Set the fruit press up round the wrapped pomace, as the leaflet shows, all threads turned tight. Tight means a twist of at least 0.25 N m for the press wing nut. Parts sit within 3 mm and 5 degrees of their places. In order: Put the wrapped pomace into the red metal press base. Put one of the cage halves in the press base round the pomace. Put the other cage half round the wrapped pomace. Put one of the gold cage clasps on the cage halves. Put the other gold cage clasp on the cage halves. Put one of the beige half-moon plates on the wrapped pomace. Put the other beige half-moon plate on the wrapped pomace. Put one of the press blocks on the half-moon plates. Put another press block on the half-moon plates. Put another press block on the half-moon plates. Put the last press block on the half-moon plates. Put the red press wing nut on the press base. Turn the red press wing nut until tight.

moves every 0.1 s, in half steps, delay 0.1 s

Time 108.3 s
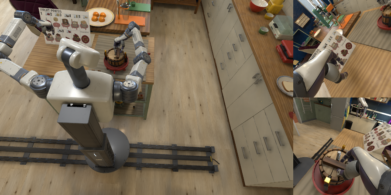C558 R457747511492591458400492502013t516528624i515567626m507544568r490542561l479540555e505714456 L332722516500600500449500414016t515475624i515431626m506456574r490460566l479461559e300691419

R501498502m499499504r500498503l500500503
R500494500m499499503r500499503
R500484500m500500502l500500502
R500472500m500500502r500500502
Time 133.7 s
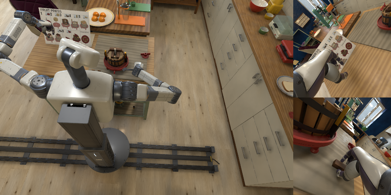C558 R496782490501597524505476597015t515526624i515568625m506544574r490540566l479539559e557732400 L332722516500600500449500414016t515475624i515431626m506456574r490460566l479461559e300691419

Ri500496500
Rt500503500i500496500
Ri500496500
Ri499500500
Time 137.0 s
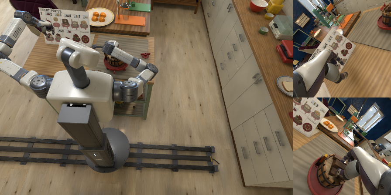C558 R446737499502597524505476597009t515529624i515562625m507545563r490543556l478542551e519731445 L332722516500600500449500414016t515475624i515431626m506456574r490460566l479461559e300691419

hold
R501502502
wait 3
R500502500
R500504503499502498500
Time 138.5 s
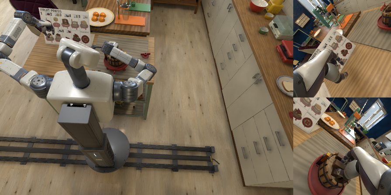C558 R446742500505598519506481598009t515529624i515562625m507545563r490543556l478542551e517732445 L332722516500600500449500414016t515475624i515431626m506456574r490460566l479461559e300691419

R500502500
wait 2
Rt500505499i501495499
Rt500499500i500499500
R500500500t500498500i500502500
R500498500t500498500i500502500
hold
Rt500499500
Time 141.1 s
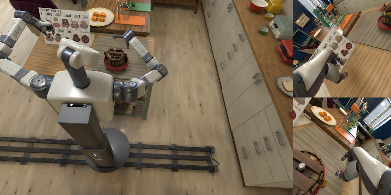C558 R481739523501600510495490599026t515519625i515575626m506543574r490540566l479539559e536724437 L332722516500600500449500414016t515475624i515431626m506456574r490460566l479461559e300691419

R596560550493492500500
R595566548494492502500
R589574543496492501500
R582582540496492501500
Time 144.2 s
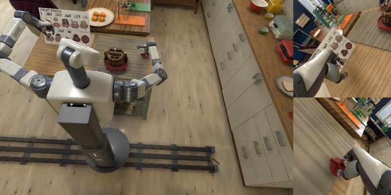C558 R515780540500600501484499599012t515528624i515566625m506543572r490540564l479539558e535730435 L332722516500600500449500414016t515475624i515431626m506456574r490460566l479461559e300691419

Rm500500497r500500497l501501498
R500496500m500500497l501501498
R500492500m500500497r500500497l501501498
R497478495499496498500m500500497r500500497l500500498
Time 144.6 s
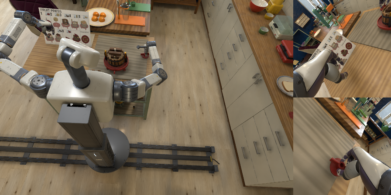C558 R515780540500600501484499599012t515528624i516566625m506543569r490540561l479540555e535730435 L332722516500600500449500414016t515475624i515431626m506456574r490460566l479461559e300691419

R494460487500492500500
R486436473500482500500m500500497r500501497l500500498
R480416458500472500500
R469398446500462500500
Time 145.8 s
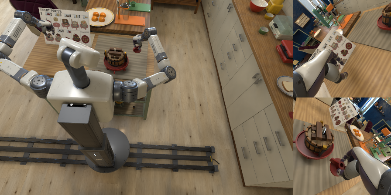C558 R493736512501600501421500561012t515528624i516566625m506545562r490542556l478542551e547717431 L332722516500600500449500414016t515475624i515431626m506456574r490460566l479461559e300691419

R386444460498424501500
R380462475498420501500
R375482490498420501500
R387498503498426501500
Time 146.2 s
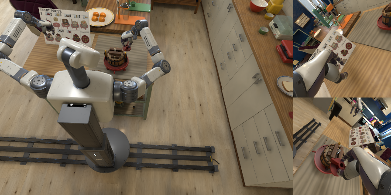C558 R469725503500600501400500508012t515528624i516566625m506545562r490542556l478542551e530713446 L332722516500600500449500414016t515475624i515431626m506456574r490460566l479461559e300691419

R408510511500438500500
R438512512500456500500
R466512507500476500500
R488506504500490500500
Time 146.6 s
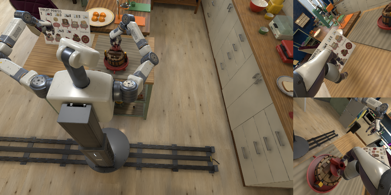C558 R452727505501600500405501470012t515528624i516566625m506545562r490542556l478542551e515711454 L332722516500600500449500414016t515475624i515431626m506456574r490460566l479461559e300691419

hold
hold
hold
R499500498
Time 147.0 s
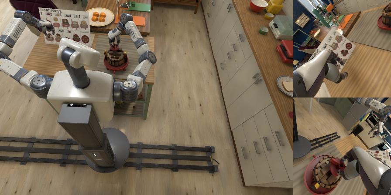C558 R452728505501600500405501467012t515528624i516566625m506545562r490542556l478542551e514711455 L332722516500600500449500414016t515475624i515431626m506456574r490460566l479461559e300691419

hold
hold
hold
hold
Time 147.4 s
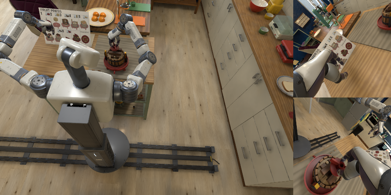C558 R452728505501600500405501468012t515528624i516566625m506545562r490542556l478542551e514711454 L332722516500600500449500414016t515475624i515431626m506456574r490460566l479461559e300691419

R500500500
R501502502498500501500
R501506502
R500510500
R500512500
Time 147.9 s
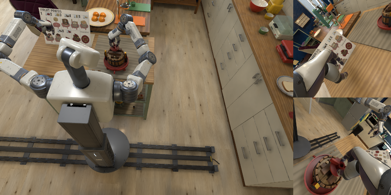C558 R452729506500600500405500468012t515528624i516566625m506545562r490542556l478542551e514712454 L332722516500600500449500414016t515475624i515431626m506456574r490460566l479461559e300691419

R502512499
R502510499
R499508498
R500504500501502502500
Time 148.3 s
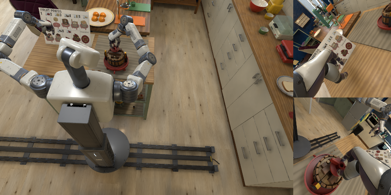C558 R452732506500600500405500467012t515528624i516566625m506545562r490542556l478542551e514713454 L332722516500600500449500414016t515475624i515431626m506456574r490460566l479461559e300691419

R500502500501520502500t502514496r500501500
R500502500500540500500e537514479
R500502500499564498500
R500502500500580500500
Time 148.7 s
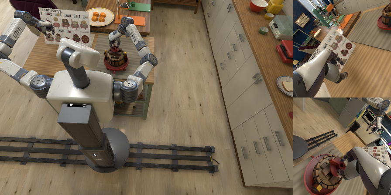C558 R452732506500600500401500485012t514528624i516565625m506545562r490543556l478542551e520715451 L332722516500600500449500414016t515475624i515431626m506456574r490460566l479461559e300691419

R500502497500586500500
R500502497501584502500t505514496
R499502498498564501500
R499500498498540501500
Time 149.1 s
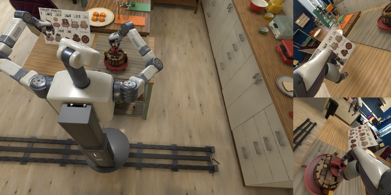C558 R452732505499600501409499540011t513529624i516565625m506545562r490543556l478542551e528719445 L332722516500600500449500414016t515475624i515431626m506456574r490460566l479461559e300691419

R499500498500518500500
hold
hold
R500498500
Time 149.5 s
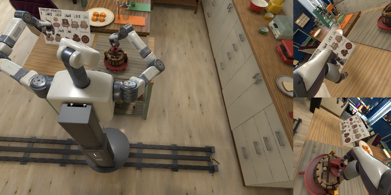C558 R452732505499600501414499551011t513529624i516565625m506545562r490543556l478542551e529719445 L332722516500600500449500414016t515475624i515431626m506456574r490460566l479461559e300691419

Rt506514496i501487496
hold
R499498498
R500498500
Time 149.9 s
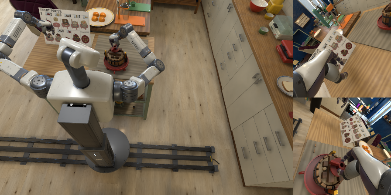C558 R452732505499600500414499551011t515529624i515565625m506545562r490543556l478542551e529719445 L332722516500600500449500414016t515475624i515431626m506456574r490460566l479461559e300691419

hold
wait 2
Rt504513497i502488497
R499502498t502506499i501494499
R499502498499502498500t500499500i500501500
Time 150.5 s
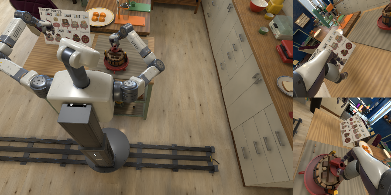C558 R452732506499600500414499551011t516529624i515565625m506545562r490543556l478542551e529719445 L332722516500600500449500414016t515475624i515431626m506456574r490460566l479461559e300691419

R497494500494502492500t500498500i500502500
R496486501490500485500t500496500i500504500
R493482505486500476500t500488500i500511500m500499503r500499502l500499502
R492486506481500469500t500485500i500515500m500498507r500497504l500499503
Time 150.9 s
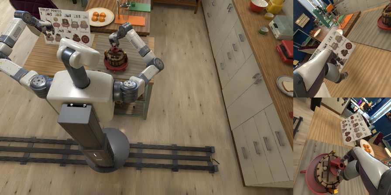C558 R452731505506600496414507551016t516525624i515568625m506545562r490543556l478542551e525714449 L332722516500600500449500414016t515475624i515431626m506456574r490460566l479461559e300691419

R489488505479500466500m500499508r500498506l501498506
R492490506480498468500m500499507r500499504l500499504
R505494514488496479500m500500505l500500503
R523498523496494491500m500500504r500500502l500500502
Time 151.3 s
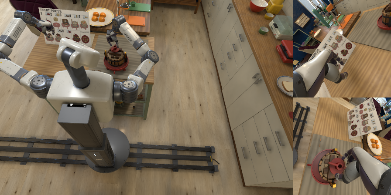C558 R451728506525595484418530549036t515512624i515582625m506543570r490540562l479540556e516707455 L332722516500600500449500414016t515475624i515431626m506456574r490460566l479461559e300691419

R549500522499490498500
R567500512500486500500r500500502
R568500486500486500500r500500502l500500501
R557502460502486499500r500500502
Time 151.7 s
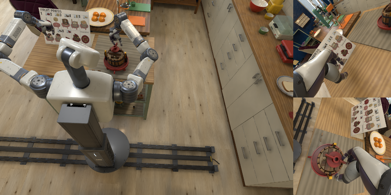C558 R461728510530594485416534542038t516511624i515585625m506543574r490540564l478540558e520705453 L332722516500600500449500414016t515475624i515431626m506456574r490460566l479461559e300691419

R532502438500484500500i500497500r500500502
R504502433500484500500t499500500i500496500l501500501
R469500441500484500500l501499501
R443500457500484500500i502496500
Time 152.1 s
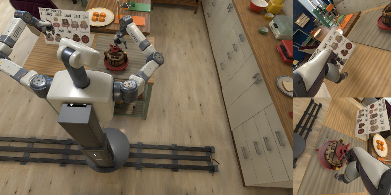C558 R466728500532594488412534534037t515511624i514584625m506543574r490540566l478540559e527708449 L332722516500600500449500414016t515475624i515431626m506456574r490460566l479461559e300691419

R427500490497484500500 L497500500
R427502522497484500500i501501500
R448502554500484500500i500503500
R473504570500486500500i500504500
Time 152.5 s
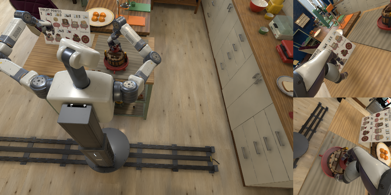C558 R453728498533594491409534523035t515511624i516578625m506543574r490540566l479539559e516708454 L332722516500600500449500414016t515475624i515431626m506456574r490460566l479461559e300691419

R512502572500486500500i499504500
R538500564501486502500i499504500
R562500540501484502500e516482498
R572502513503484500500
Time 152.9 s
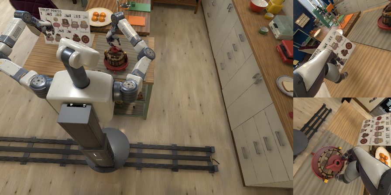C558 R455729511533594494407534514037t515511624i515584625m506543574r490540566l479539559e512704457 L332722516500600500449500414016t515475624i515431626m506456574r490460566l479461559e300691419

R568502479502484499500
R552502452500486500500
R521500436500486500500i500497500
R492500433500486500500i501496500
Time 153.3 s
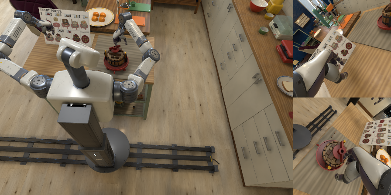C558 R467729507534594499406534504038t515511624i514586625m506543574r490540566l479539559e523706452 L332722516500600500449500414016t515475624i515431626m506456574r490460566l479461559e300691419

R456502445499484498500i502496501
R434502466499484498500
R425502501497484500500
R431502534498484501500
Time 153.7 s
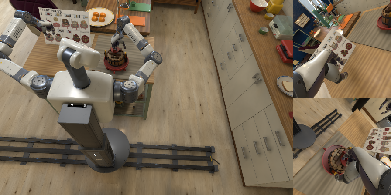C558 R461729498534594502406534496035t515511624i515580626m506543574r490540566l479539559e522708452 L333722516500600500449500414016t515475624i515431626m506456574r490460566l479461559e300691419

R455502561500484500500i500502500
R483502573500484500500i500503499
R519500569500486500500
R545500557501486502500
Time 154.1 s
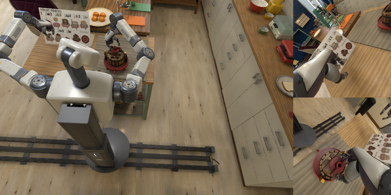C558 R451729507534594505407534485036t515511624i516581626m506543574r490540566l479539559e509704457 L332722516500600500449500414016t515475624i515431626m506456574r490460566l479461559e300691419

R566502532503484500500i499501500
R573502503503484500500i499499500
R561502469502486499500e561508479
R542500446500486500500i500496500e568504474
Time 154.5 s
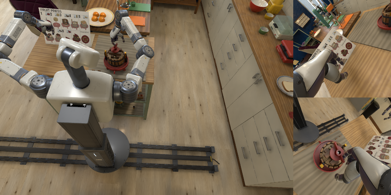C558 R463730514532594509409534474038t515511624i514586625m506543574r490540566l479539559e514703456 L332722516500600500449500414016t515475624i515431626m506456574r490460566l479461559e300691419

R509500433500484500500e555498478
R479500432499484498500i502496501e530502487
R447502452499484498500e492502503
R429502479498484501500e463502516
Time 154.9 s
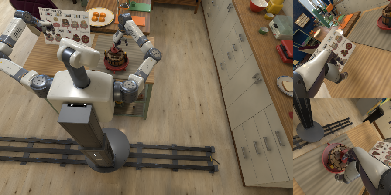C558 R466730503532594513412534467036t515511624i514580625m506543574r490540566l479539559e522703453 L333722516500600500449500414016t515475624i515431626m506456574r490460566l479461559e300691419

R424502514498484501500i500503500
R437502542500486500500i500504500
R464502564500486500500
R493502573500484500500i500503500
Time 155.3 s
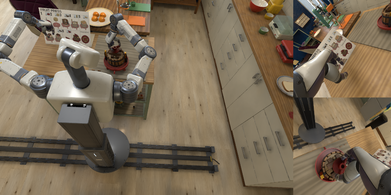C558 R451730506530594516417534456036t515511624i516581626m506543574r490540566l479539559e508701458 L332722516500600500449500414016t515475624i515431626m506456574r490460566l479461559e300691419

R527502566500484500500i500502500
R550502550500484500500
R568502520503486500500i499499500
R569500491503486500500
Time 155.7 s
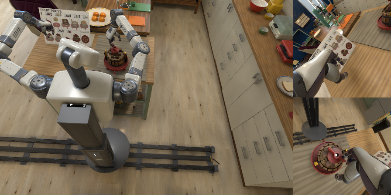C558 R456730517528594518422534447038t515511624i516586626m506543574r490540566l479539559e503697460 L332722516500600500449500414016t515475624i515431626m506456574r490460566l479461559e300691419

R557500460502486499500i500496499e577500478
R533500440500484500500e574494477
R499500430499484498500i502496500e557490480
R466502434500484500500e528492490
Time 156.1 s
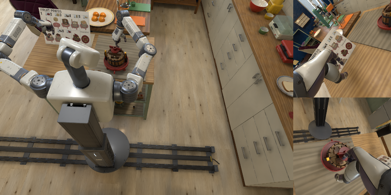C558 R466730510526594522428534440036t515511624i515580625m506543574r490540566l479539559e517697456 L332722516500600500449500414016t515475624i515431626m506456574r490460566l479461559e300691419

R437502459500484500500
R426502486498484501500i500503500
R435500509498488501500i500503500
R458502520498492501500i500503500
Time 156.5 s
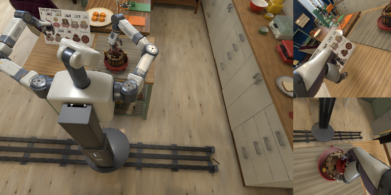C558 R456731503524594525434534433035t515511624i515579625m506543574r490540566l479539559e515696457 L332722516500600500449500414016t515475624i515431626m506456574r490460566l479461559e300691419

R483502514493496507500i500503500
R502504506485498513500
R511508502478500521500
R511512505474500526500i499500500
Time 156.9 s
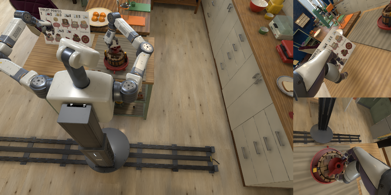C558 R450731505519596521435528429037t515511624i516583625m506543574r490540566l479539559e508696459 L332722516500600500449500414016t515475624i515431626m506456574r490460566l479461559e300691419

R507512507472500527500
R506510505474500523500i500499500
R501506502484500516500
R500502500
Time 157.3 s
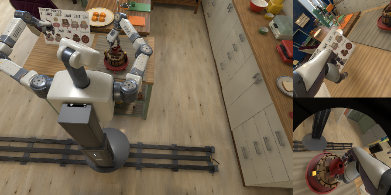C558 R452733505502600503433504426037t515511624i515583625m506543574r490540566l479539559e506700459 L332722516500600500449500414016t515475624i515431626m506456574r490460566l479461559e300691419

R500500500
hold
hold
R500500500499516498500
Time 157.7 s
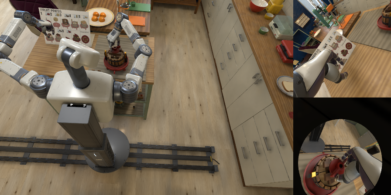C558 R451734505499600500433499426037t515511624i515582625m506543574r490540566l479539559e506701459 L332722516500600500449500414016t515475624i515431626m506456574r490460566l479461559e300691419

R500500500499534498500
R503500500500556500500e558514481
R502500499500570500500t501500500
R502498499500580500500
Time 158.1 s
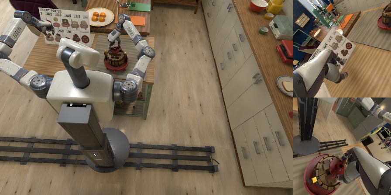C558 R451734505500600500416500446037t514511624i516583625m506543574r490540566l479539559e511703457 L332722516500600500449500414016t515475624i515431626m506456574r490460566l479461559e300691419

R500500500500582500500
R500498500500582500500
R500500500500580500500e562500466
R499498498501566502500t502501500
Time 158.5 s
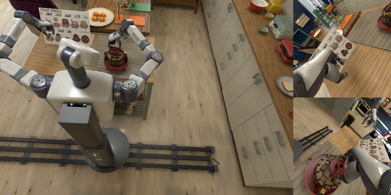C558 R452734505500600499400500505037t514511624i515583625m506543574r490540566l479539559e528706449 L332722516500600500449500414016t515475624i515431626m506456574r490460566l479461559e300691419

R499498498501552502500
R499500498500544500500
R500500500500542500500
R500500500500540500500t503501500
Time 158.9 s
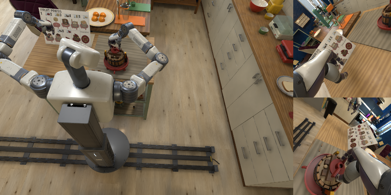C558 R452734505500600499406500535037t514511624i515582625m506543574r490540566l479539559e533706446 L332722516500600500449500414016t515475624i515431626m506456574r490460566l479461559e300691419

R500498500502540499500
R499498498502540499500
R499498498500540500500t502500501
R499500498500540500500
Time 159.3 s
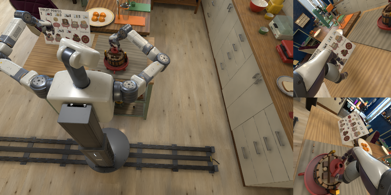C558 R452733505500600500421500561036t515512624i515582625m506543574r490540566l479539559e536704444 L332722516500600500449500414016t515475624i515431626m506456574r490460566l479461559e300691419

R500500500500542500500
R500500500500542500500
R499500498500540500500e498488504
R497500500500540500500
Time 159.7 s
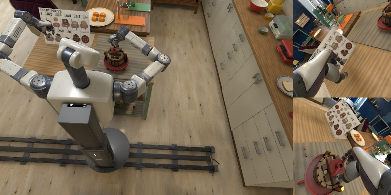C558 R452733505500600500441499581037t515511625i515582625m506543574r490540566l479539559e536703444 L332722516500600500449500414016t515475624i515431626m506456574r490460566l479461559e300691419

R497500500499540498500t501502499i500495500
R497500500499542498500t501508499i500490500m500500497r500500498l500500498
R497500500500542500500t502514498i501485498r500500497
R499500498500542500500t503512499i500490499m500500497l501500497
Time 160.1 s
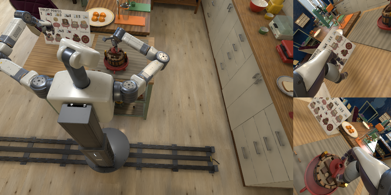C558 R452734505500600500466500594032t511513624i516577625m506543572r490540564l479539558e534702446 L332722516500600500449500414016t515475624i515431626m506456574r490460566l479461559e300691419

R500500500500540500500t504507500i500496500m500500497r500500497
R501500502499532498500t505503500i499500500m500500497r500500497l501501497
R500500500500498500500t506501500i498501500m500500497
Rm500500497r500501498l500501498
